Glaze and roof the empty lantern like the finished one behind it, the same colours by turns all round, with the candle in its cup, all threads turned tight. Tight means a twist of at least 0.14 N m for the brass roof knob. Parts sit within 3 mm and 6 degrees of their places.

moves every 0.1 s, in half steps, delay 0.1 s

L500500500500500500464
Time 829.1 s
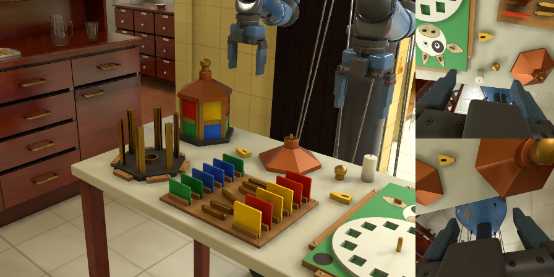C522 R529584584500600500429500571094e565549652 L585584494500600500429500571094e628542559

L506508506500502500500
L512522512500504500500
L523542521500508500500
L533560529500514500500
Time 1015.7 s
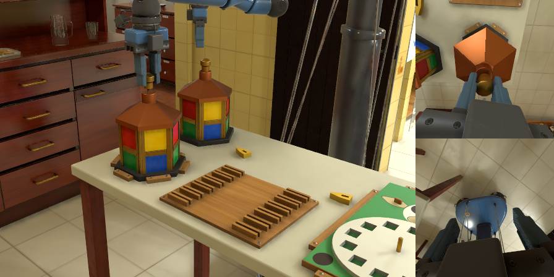C522 R494584683500600500495500600094e565549708 L464578527499600500424499435029e531520570

hold
hold
L500502502
L500486502
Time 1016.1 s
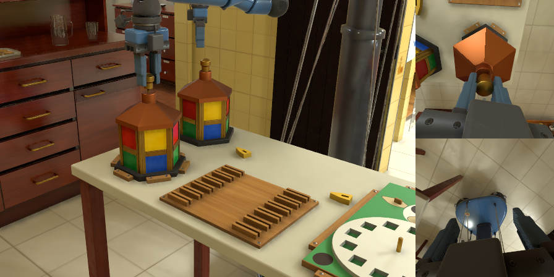C522 R494584683500600500495500600094e565549708 L464578527500600500424499435029e531520570

L500482500
hold
hold
hold
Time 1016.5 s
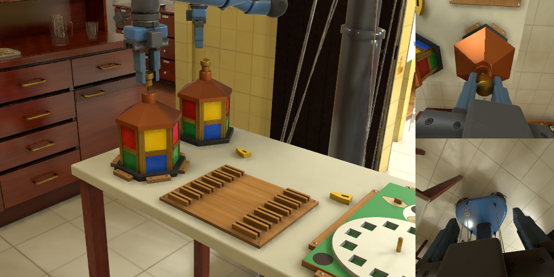C522 R493584682500600500495500600094e565549708 L464576527500600500424500435029e531520570

hold
hold
hold
L498500500
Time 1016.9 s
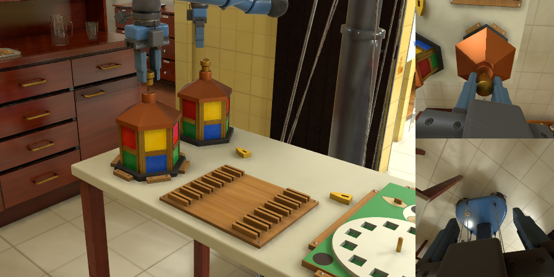C522 R493584682500600500495500600094e565549708 L464576527500600500424500435029e532520570

hold
hold
hold
L500504502
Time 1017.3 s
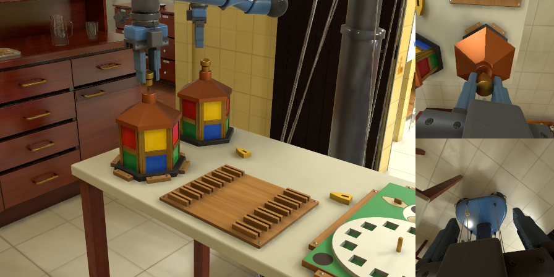C522 R493584682500600500495500600094e565549708 L464576527500600500424500435029e531520570

L500510502
L500512502
L500514500
L500516500
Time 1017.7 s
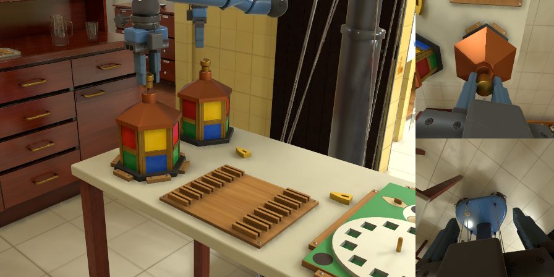C522 R493584682500600500495500600094e565549708 L464578527500600500424500435029e531520570

L500514500
L500506500
hold
hold
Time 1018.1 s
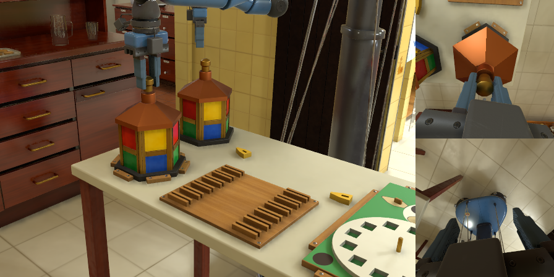C522 R494584682500600500495500600094e565549708 L464580527500600500424500435029e531520570

L500504500500514500500
L500502500500536500500
L500502500500566500500
L500502500500594500500
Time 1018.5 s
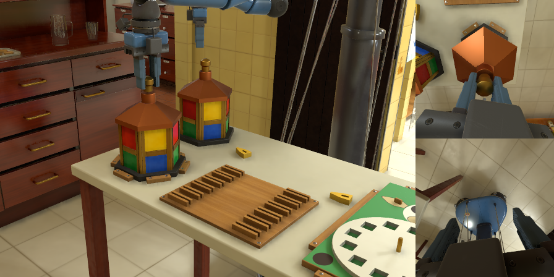C522 R493584682500600500495500600094e565549708 L464580527500600500413500451029e531520570

L502502500500606500500
L502502500500608500500
L502500500500608500500
L502500500500608500500
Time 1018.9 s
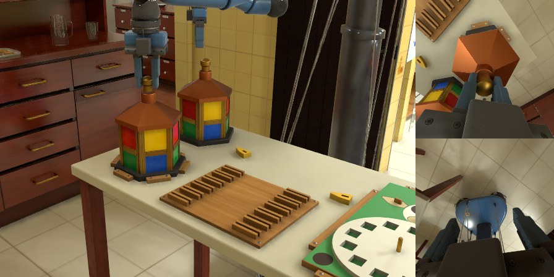C522 R493584682500600500495500600094e565549708 L464580527500600500404500527029e531520570

L502500500498608500500
L502500500498608500500
L502500500500608498500
L500500498500608498500
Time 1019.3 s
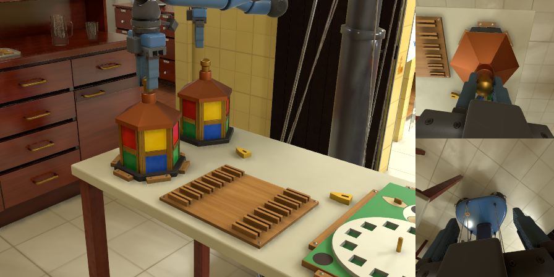C522 R493584682500600500495500600094e565549708 L464580528499600500454500589029e531520570

L500500498500608500500
L500500498498608500500
L502500498498608500500
L502500498500608500500
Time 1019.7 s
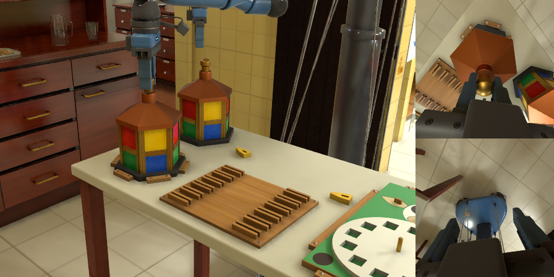C522 R493584683500600500495500600094e565549708 L464580528500600500523500597029e531520570

L500500498498608500500
L500500498498608500500
L500500498500608500500
L500500496500608500500
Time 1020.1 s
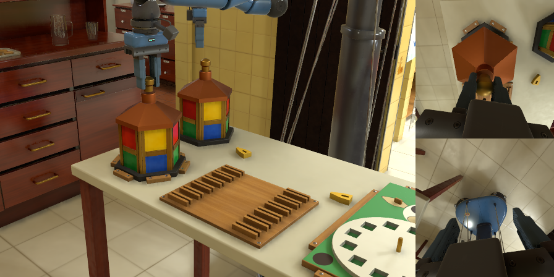C522 R493584683500600500495500600094e565549708 L464580528500600500591500541029e531520570

L500500496500608500500
L500500496498608500500
L500500498498608500500
L500500498500600500500
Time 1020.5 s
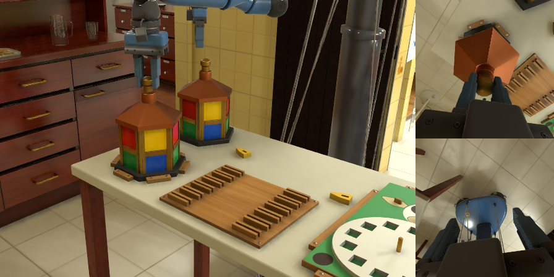C522 R493584683500600500495500600094e565549708 L464580528500600500592500462029e531520570

L500500498500562500500
L500500498500522500500
hold
hold
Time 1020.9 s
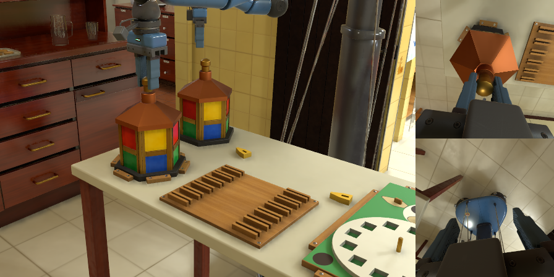C522 R493584682500600500495500600094e565549708 L464580528500600500571500430029e531520570

L500500498500500500512
hold
hold
hold
hold
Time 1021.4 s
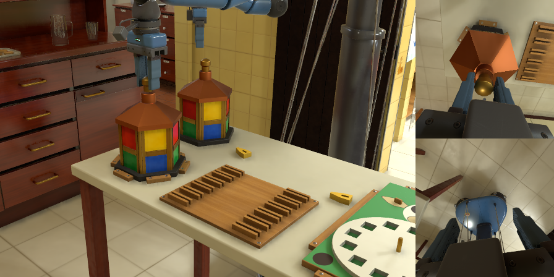C522 R493584682500600500495500600094e565549708 L464580527500600500571500430041e531520570

hold
L500500500498496500500
L500498502498484500500
L500498502500466500500
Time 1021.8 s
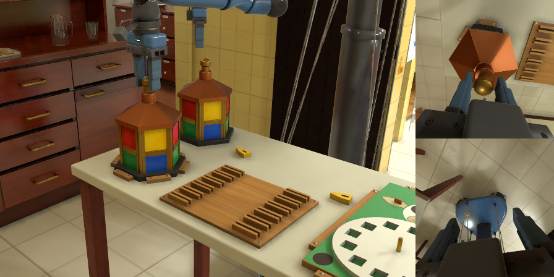C522 R493584682500600500495500600094e565549708 L464581527500600499575499434041e531520570

L500498500500434500500
L500498500500408500500
L500500500500396500500
L500500500500392502500
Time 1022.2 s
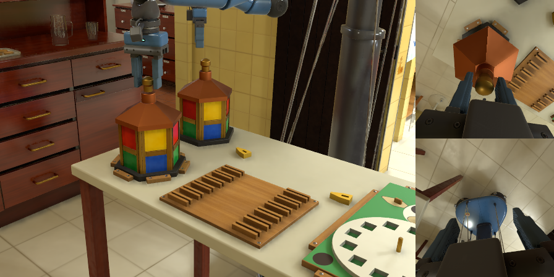C522 R493584682500600500495500600094e565549708 L464580527500600500599500490041e531520570

L500498500500394502500
L502498500500392500500
L502498500500392500500
L500500502500394500500
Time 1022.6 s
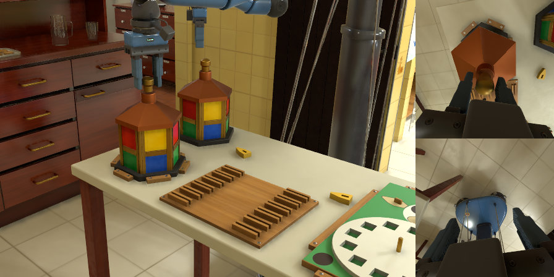C522 R493584682500600500495500600094e565549708 L464580527500600499576500565041e531520570

L500500500500392500500
L500500500500392500500
L500500500500394500500
L500500500500394502500
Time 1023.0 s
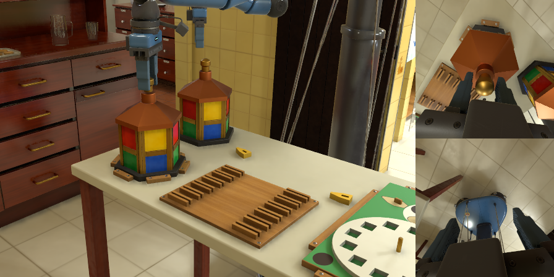C522 R493584682500600500495500600094e565549708 L464580527500600500505500600041e531520570

L500498500500392502500
L502500500500392500500
L500498500500394500500
L500500502500392500500
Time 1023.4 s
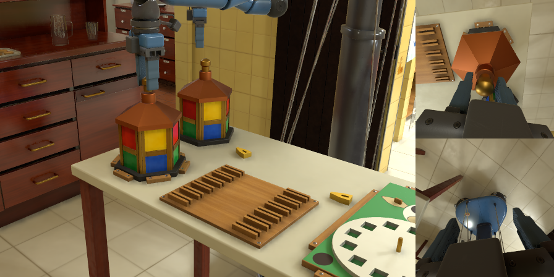C522 R493584682500600500495500600094e565549708 L464580527500600499439501579041e531520570

L500500500500392500500
L502500500500394502500
L502498500500394502500
L502498500500392500500
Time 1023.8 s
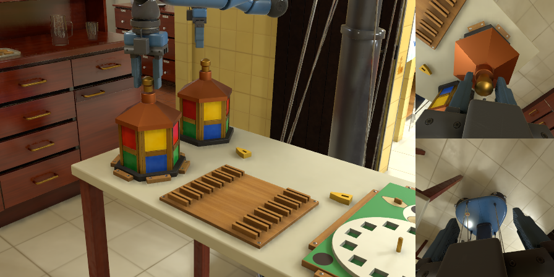C522 R493584682500600500495500600094e565549708 L464581527500600500400500500041e531520570

L500498500500392500500
L500500500500394500500
L500500500500394500500
L500500500500392502500
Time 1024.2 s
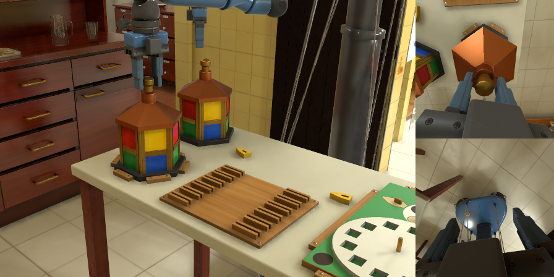C522 R493584682500600500495500600094e565549708 L464580527501600500431500427041e531520570

L500500500500392502500
L500500500500392500500
L500498500500392500500
L500498502500400500500
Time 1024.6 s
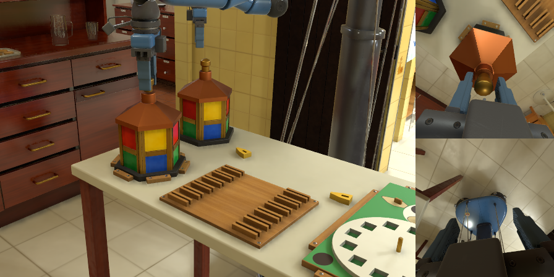C522 R493584682500600500495500600094e565549708 L464580527500600500506500400041e531520570

L500500502500438500500
hold
hold
L502498500500500500460
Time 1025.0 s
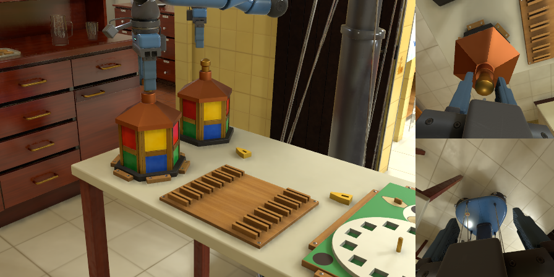C522 R493584682500600500495500600094e565549708 L464580527500600500533500406041e531520570

hold
hold
L500500500
hold
hold
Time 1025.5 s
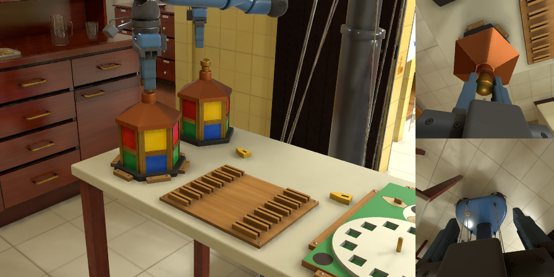C522 R493584682500600500495500600094e565549708 L464580528500600500533500406029e531520570

L500500500500502500500
L500502500500516500500
L500502500500534500500
L500502500500566500500
L500502500500594500500
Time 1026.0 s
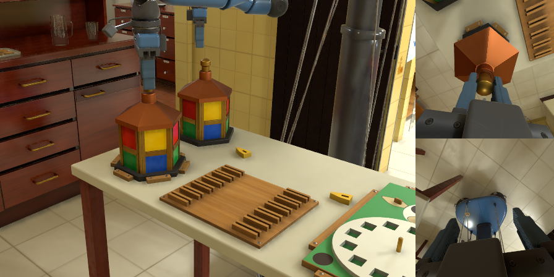C522 R493584682500600500495500600094e565549708 L464580528500600500515500401029e531520570

L500502500500604500500
L500502500500606500500
L500502500500608500500
L500502500500608500500
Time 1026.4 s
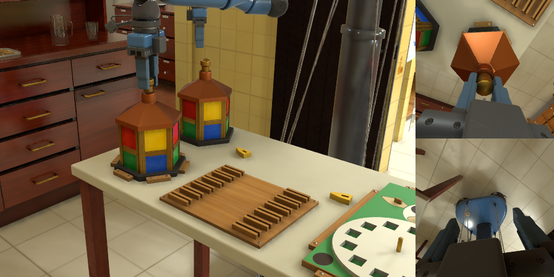C522 R493584682500600500495500600094e565549708 L464580528500600500440500420029e531520570

L500502500500608500500
L500502500500608500500
L500502500500608500500
L500502500500608500500
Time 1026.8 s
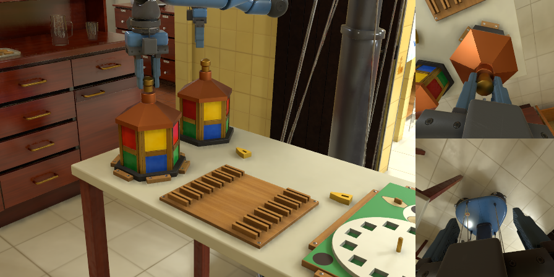C522 R493584682500600500495500600094e565549708 L464580528500600500401500489029e531520570

L500502500500606500500
L500502500500606500500
L500502500500608500500
L500502500500608500500
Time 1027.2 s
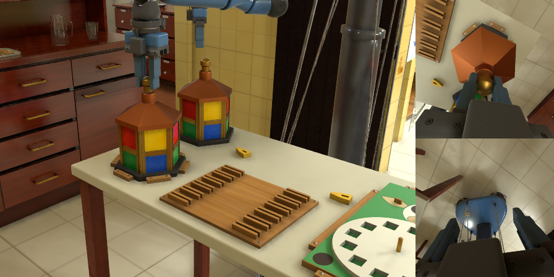C522 R493584682500600500495500600094e565549708 L464580528500600500423500564029e531520570

L500502500500608500500
L500502500498608500500
L500502500498608500500
L500502500500606498500
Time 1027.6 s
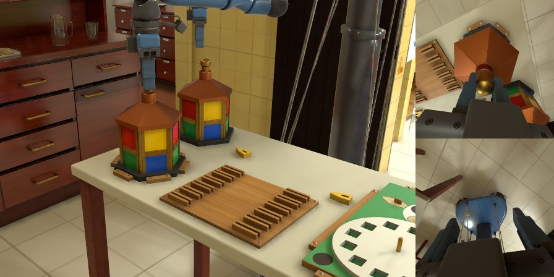C522 R493584682500600500495500600094e565549708 L464580528500600500494500600029e531520570

L500502500500606498500
L500502500498608500500
L500502500500608500500
L500502500500608500500
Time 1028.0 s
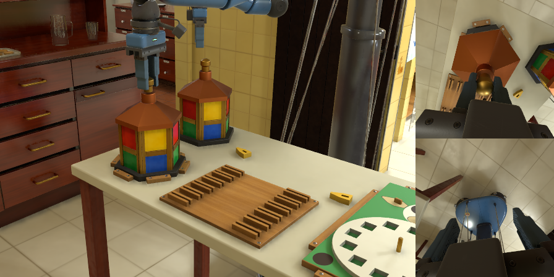C522 R493584682500600500495500600094e565549708 L464580528500600500568500573029e531520570

L500502500500608500500
L500502500500608500500
L500502500500608500500
L500502500500608500500
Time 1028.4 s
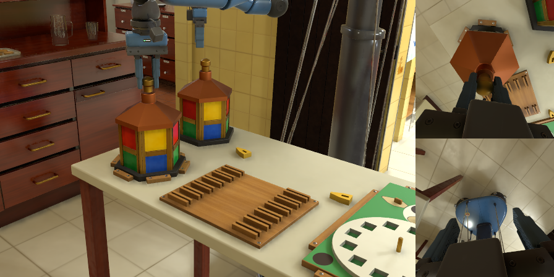C522 R493584682500600500495500600094e565549708 L464581528500600500600500501029e531520570

L500502500500608500500
L500502500500600500500
L500500500500562500500
L500500500500522500500
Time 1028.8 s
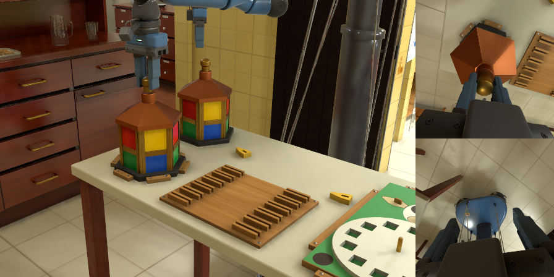C522 R493584682500600500495500600094e565549708 L464581528500600500574500432029e531520570

hold
hold
L500500500500500500513
hold
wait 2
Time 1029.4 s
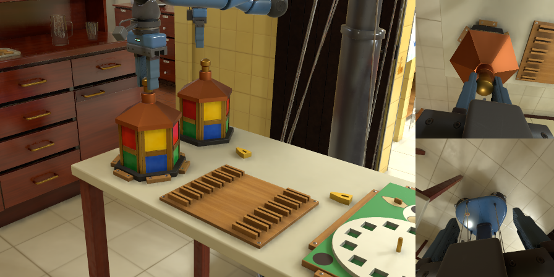C522 R493584682500600500495500600094e565549708 L464581528500600500571500429029e531520570

hold
hold
L500500500500496500500
L500500500500484500500
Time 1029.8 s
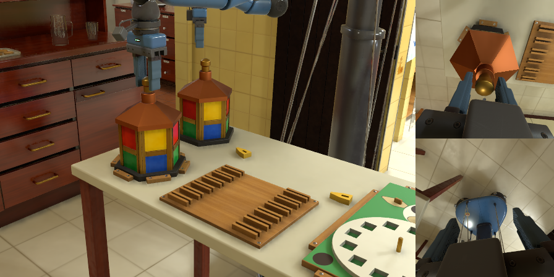C522 R493584682500600500495500600094e565549708 L464581527500600500572500430042e531520570

L502498500500466500500
L502498500500436500500
L500500500500408500500
L500500500500394500500
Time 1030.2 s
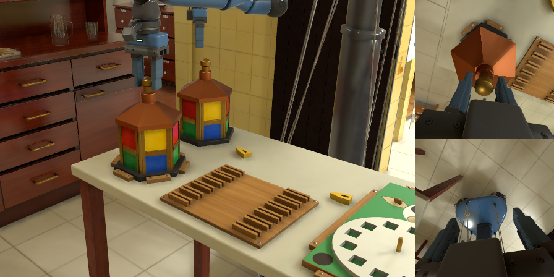C522 R493584682500600500495500600094e565549708 L464581527500600500595500469042e531520570

L500498500500392500500
L500498500500392500500
L500498500500392500500
L502500500500394500500
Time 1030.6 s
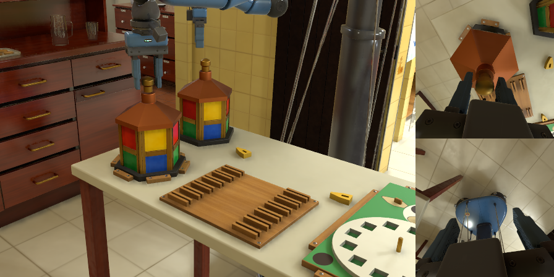C522 R493584682500600500495500600094e565549708 L464581527500600500588500548042e531520570

L502500500500394500500
L500500500500392500500
L500498500500392500500
L500498500500392500500
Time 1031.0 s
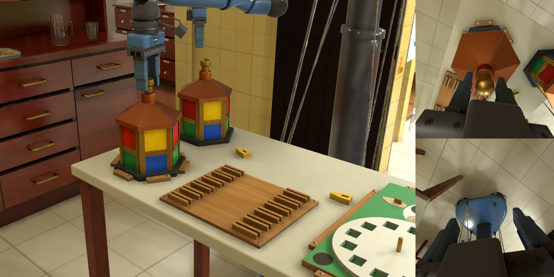C522 R493584682500600500495500600094e565549708 L464581527500600500525500597042e531520570

L500500500500392500500
L500500500500392500500
L500500502500392500500
L500500502500394500500
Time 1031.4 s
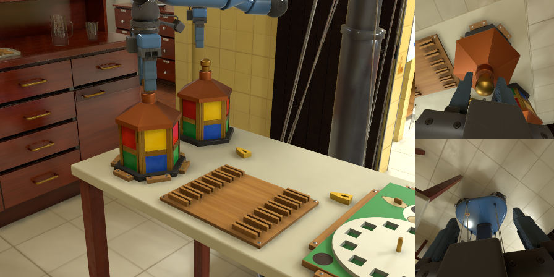C522 R493584682500600500495500600094e565549708 L464581527500600500447500585042e531520570

L502500500500394500500
L502498500500392502500
L500498500500392502500
L500500500500392500500
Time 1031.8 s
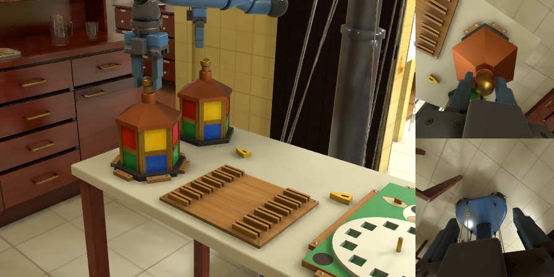C522 R493584682500600500495500600094e565549708 L464581528500600500404500529042e531520570

L500498500500394500500
L500500500500394500500
L500500500500392500500
L500498500500392500500
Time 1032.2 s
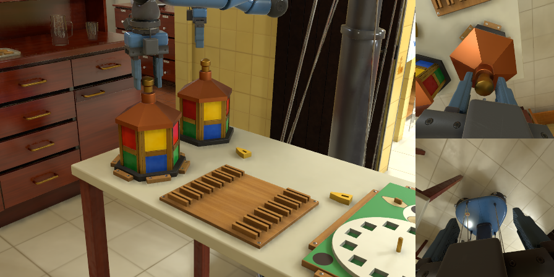C522 R493584682500600500495500600094e565549708 L464581527500600500418500443042e531520570

L502498500500392500500
L502500500500392500500
L500500500500392500500
L500500500500392500500
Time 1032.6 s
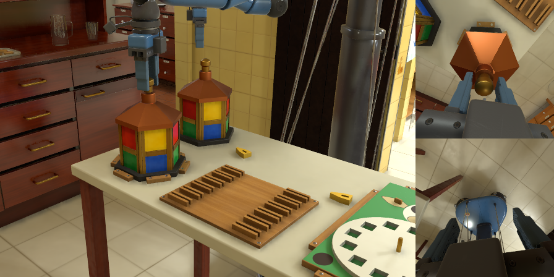C522 R493584682500600500495500600094e565549708 L464581527500600500486500401042e531520570

L500500500498400500500
L500500500498438500500
hold
hold
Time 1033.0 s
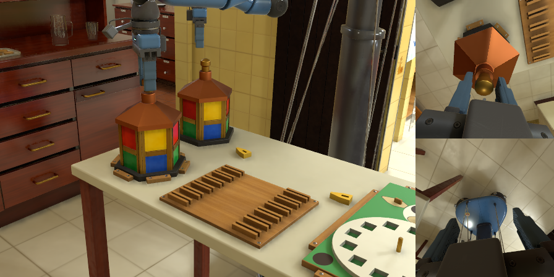C522 R493584682500600500495500600094e565549708 L464581527501600500533499406042e531520570

L502498500500500500460
hold
hold
hold
L500500500
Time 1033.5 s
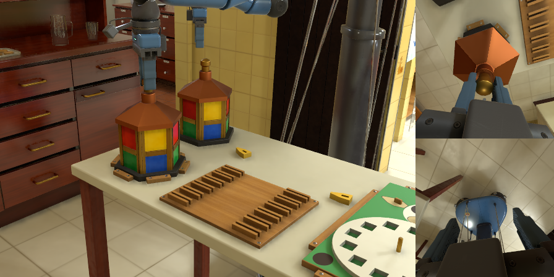C522 R493584682500600500495500600094e565549708 L464581527500600500533499406029e531520570

hold
L500500500500502500500
L500502500500516500500
L500502500500534500500
L500502500500566500500
